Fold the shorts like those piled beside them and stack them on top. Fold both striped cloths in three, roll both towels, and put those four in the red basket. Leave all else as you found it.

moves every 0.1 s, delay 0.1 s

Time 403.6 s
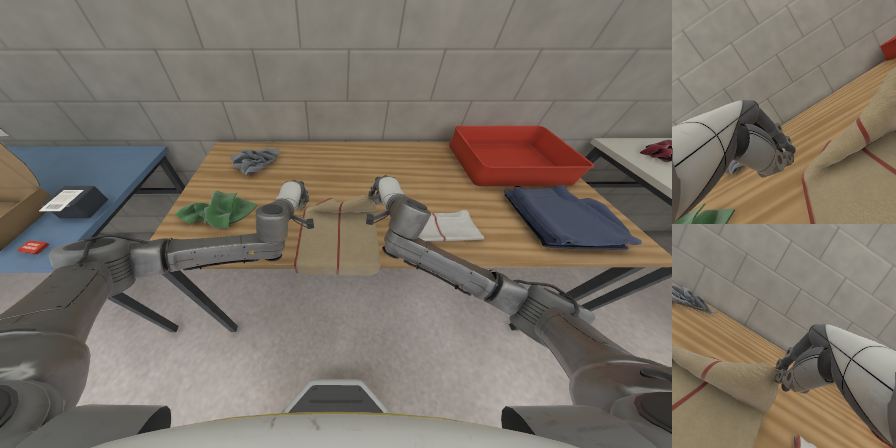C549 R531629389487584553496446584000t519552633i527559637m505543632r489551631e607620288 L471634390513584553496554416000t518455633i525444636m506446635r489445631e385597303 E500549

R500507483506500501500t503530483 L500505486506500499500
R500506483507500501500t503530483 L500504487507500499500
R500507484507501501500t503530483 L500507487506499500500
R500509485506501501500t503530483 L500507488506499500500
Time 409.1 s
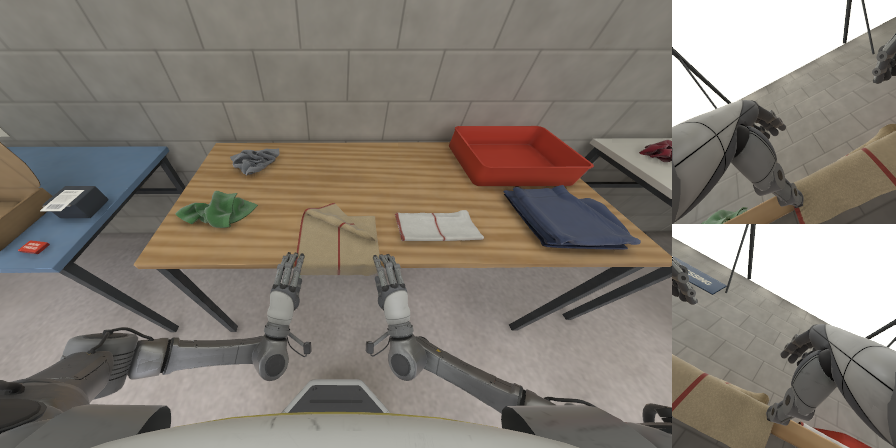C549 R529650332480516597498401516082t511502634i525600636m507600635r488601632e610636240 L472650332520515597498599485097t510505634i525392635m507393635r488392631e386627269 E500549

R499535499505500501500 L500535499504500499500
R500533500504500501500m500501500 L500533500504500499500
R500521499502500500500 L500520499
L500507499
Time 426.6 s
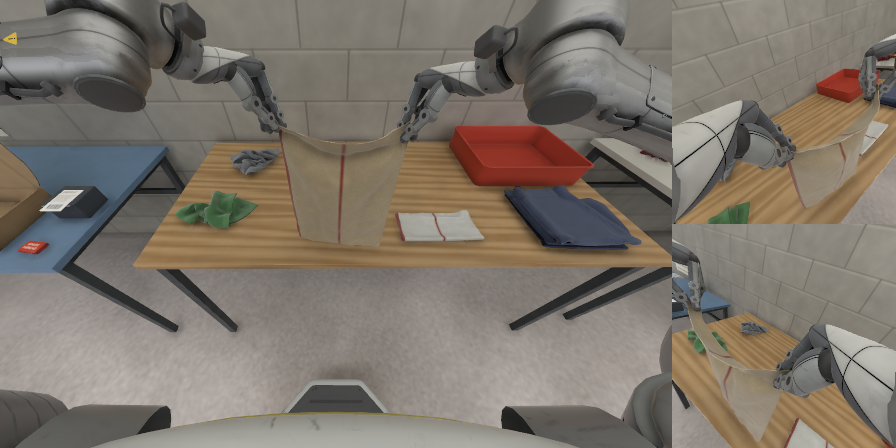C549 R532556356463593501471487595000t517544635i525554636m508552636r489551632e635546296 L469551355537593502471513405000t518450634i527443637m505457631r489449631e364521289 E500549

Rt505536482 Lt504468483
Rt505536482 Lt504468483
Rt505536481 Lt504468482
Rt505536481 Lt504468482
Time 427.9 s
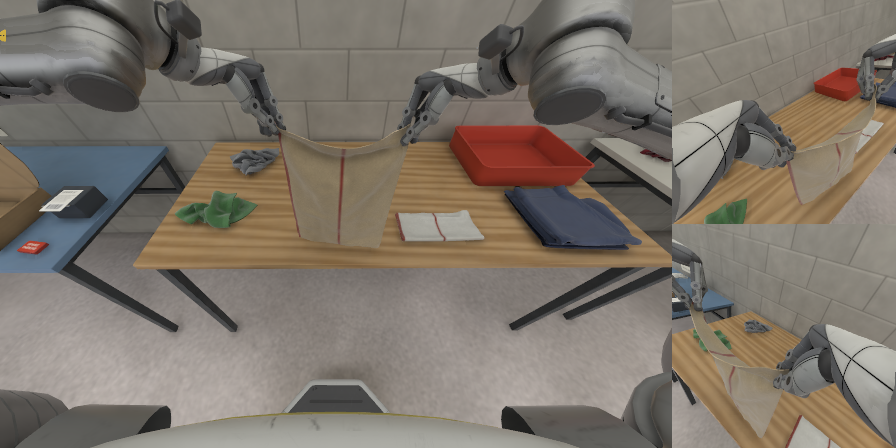C549 R532556352462592497468490594000t517544635i525554636m508552636r489551632e636545295 L469552351537593498469510405000t518450634i527443637m505457631r489449631e363520288 E500549

R501503469489493502500t505536481 L500502468489507497500t504468483
R501503470489493503500t505536481 L499504469489506497500t504468483
R501506474490494503500t505536481 L499506472490506498500t504468483
R500516483493496502500t505536481e505503492 L499516482493504499500t504468483
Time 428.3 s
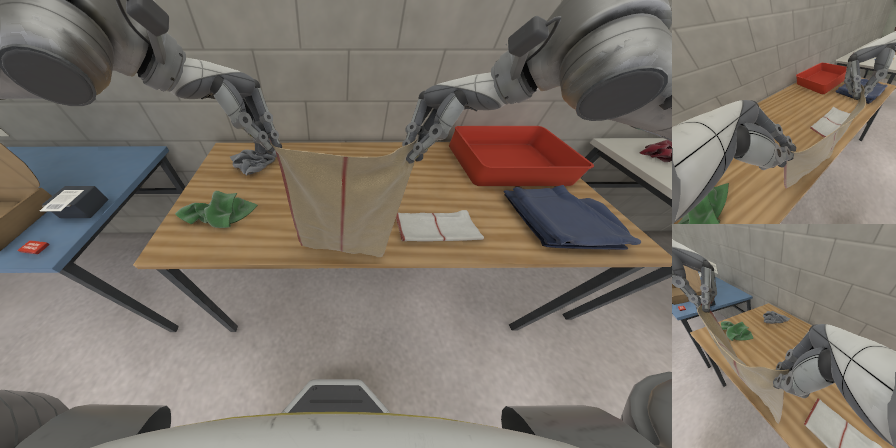C549 R533558340460589480460503592000t517544635i525554636m509552636r489551632e639544290 L469554339540589481461498408000t518450634i527443637m505457631r489449631e360519283 E500549

R500525492t505536481 L500525492t504468483e498507501
R500530498499500500500t505536481 L500531498t504468483e498510503
R500531499t505536481 L500531499t504468483e498512504
R500527498t505536481 L500526498t504468483e498512504
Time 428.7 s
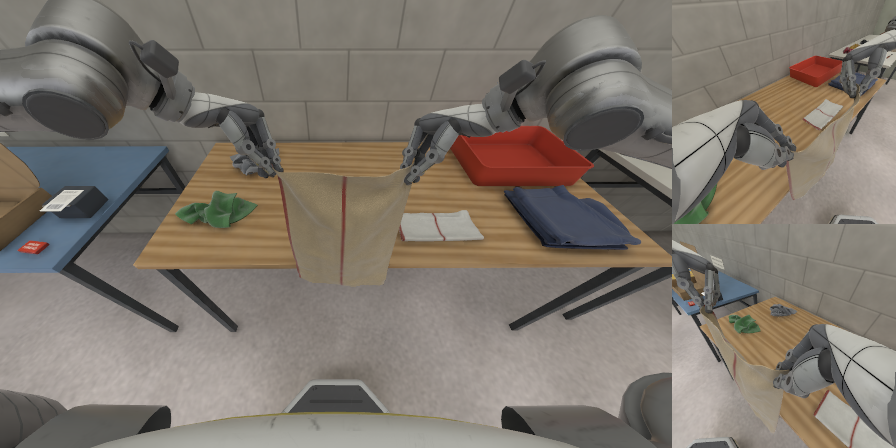C549 R533568337459588475458506591000t517544635i525554636m509552636r489551632e641546287 L469564335540588476458494409000t518450634i527442637m505457631r489449631e359522282 E500549

R500522498t505536481 L500522498t504468483e498515505
R500519498t505536481 L501520498t504468483e496536511
R500518498t505536481 L501519498t504468483e497564518
R500518499t505536481 L500518499t504468483e501585521
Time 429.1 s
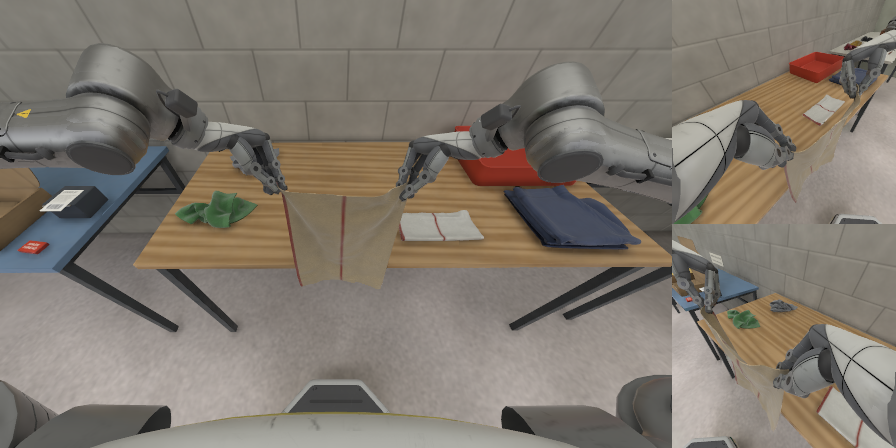C549 R533578336459588475458506591000t517544635i525554636m509552636r489551632e642552286 L469573335540588476458494409000t518450634i527442637m505457631r489449631e358530284 E500549

R499517499t505536481 L499517499t504468483e508593519
R500519499t505536481 L500519499t504468482e520600518
R500523499500500499500t505536481 L501524499t504468482e536613516
R500528499501500499500t505536481 L500529499500500501500t504468482e547610509
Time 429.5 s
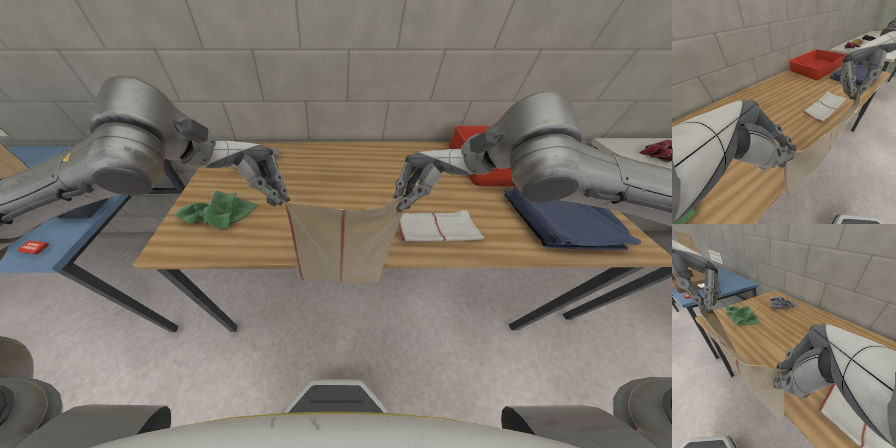C549 R533586336459588475458506591000t517544635i525554636m509552636r489551632e643557285 L469581335541588476459494409000t518450634i527442637m505457631r489449631e361566291 E500549

R500530499501500499500t505536481 L500531499500500502500t504468482e544585501
R500529499501500499500t505536481 L501530499t504468483e528551494
R500529499t505536481 L502529499501501502500t504468483e514530490
R499529499500500499500t505536481 L501529499501501502500t504468482
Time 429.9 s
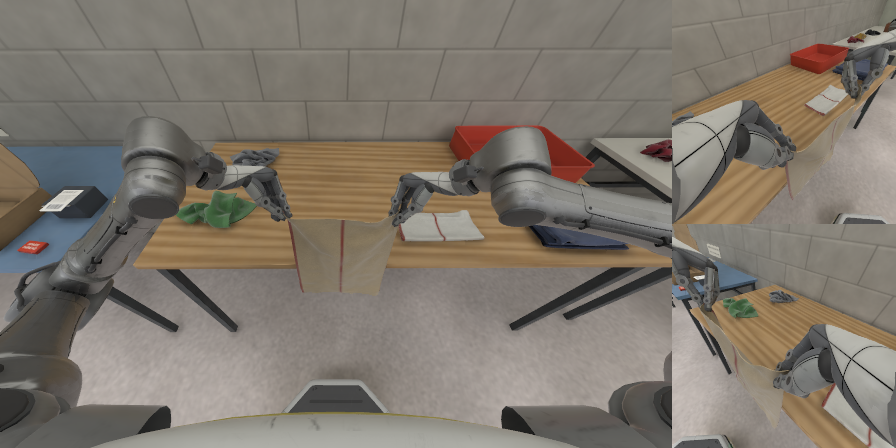C549 R532598336461589476458506591000t517544635i525554636m509552636r489551632e642564284 L469594335540588476459494409000t518450634i527442637m505457631r489449631e376601291 E500549

R500529499500500498500t505536481 L501529500501500502500t504468482
R499527503502501497500t505536481 L501529504502499503500t504468482
R500524510503503496500t505536481 L500525511503497504500t504468482
R499522516504505495500t505536482 L500522517504495505500t504468482
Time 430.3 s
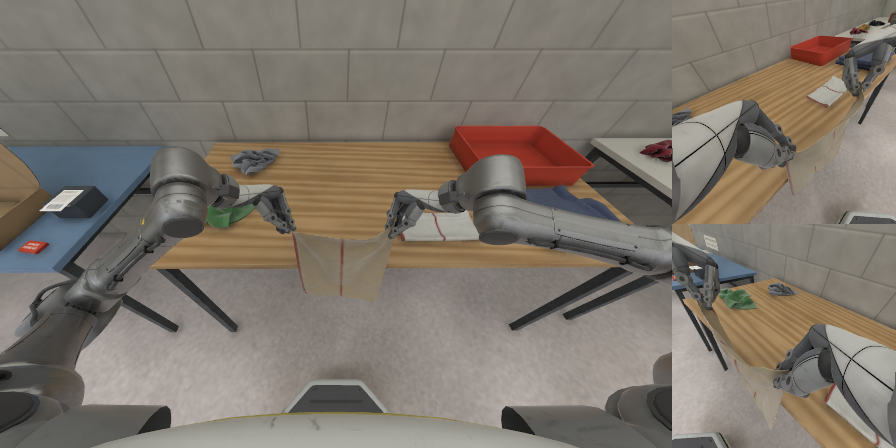C549 R533610338463590478459506591000t517544635i525554636m509552636r489551632e641573284 L469606337537590478460494409000t519450634i527442637m505457631r489449631e377609286 E500549

R499521518504506495500t505536482 L501521520505494505500t504468482
R499520518505506494500t505536482 L501522521505494506500t504468483
R499519518505506494500t505536482 L501521521505495506500t504468483
R499520518505506494500t505536482 L501521520505495506500t504469483
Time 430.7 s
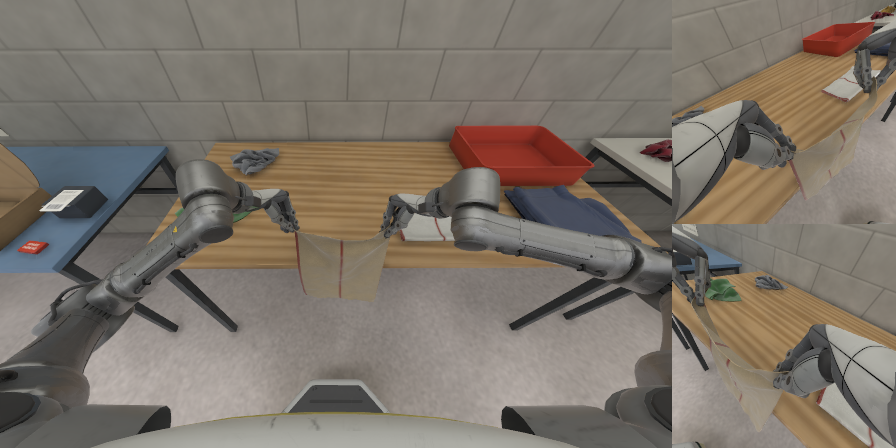C549 R533619346469594486467503594000t517544635i525554636m508552636r489551632e636582287 L469616346531594486467497406000t519450634i527442637m505457631r489449631e381613286 E500549

R499520518505506494500t505536482 L501521520505494506500t504469483
R499519519504505495500t505536482 L501520521504494505500t504469483
R499516522503505496500t505536482 L501518524503495504500t504469483
R499514524502504496500t505536482 L500516526502496504500t504469483
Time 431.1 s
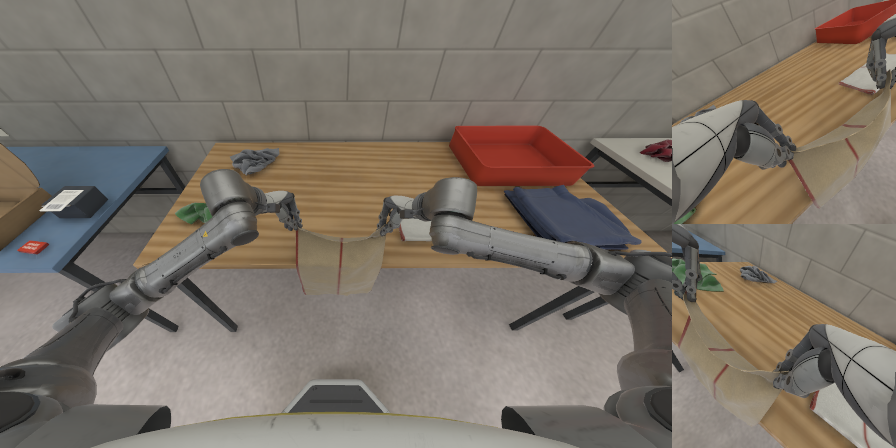C549 R533628354475597493474500597000t517544635i525554636m508552636r489551632e631589290 L469625355525597493474500403000t519450634i527442637m505457631r489449631e386616287 E500549

R499512524501504496500t505536482 L500514527501496503500t504469483
R499511525501503496500t505536482 L500514526501496503500t504469483
R499512525501503497500t505536482 L501514526502497503500t504469483
R499512524501504497500t505536482 L501514526502497504500t504469483
